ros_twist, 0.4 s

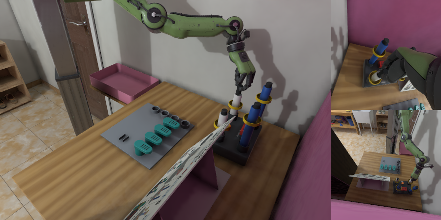R 531 -618 233, 2 7 -100, 3 -100 -7, 13, tips 15 32 124, 24 60 126, 6 60 126, -10 42 56. Base. Camera -30 -1159 662, 31 73 -61, 92 -39 0

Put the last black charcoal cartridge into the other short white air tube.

twist: {linear: {x: 0.000, y: -0.002, z: -0.026}, angular: {x: 0.01, y: 0.00, z: 0.05}}
gripper: {position: 0.001}
thumb: {thumb_x: 0.000, thumb_y: 0.000, thumb_z: 0.000}
index: {index_x: 0.000, index_y: 0.000, index_z: 0.000}
middle: {middle_x: 0.000, middle_y: 0.000, middle_z: 0.000}
ring: {ring_x: 0.000, ring_y: 0.000, ring_z: 0.000}
cmd_vel: {linear: {x: 0.000, y: 0.000}, angular: {z: 0.000}}
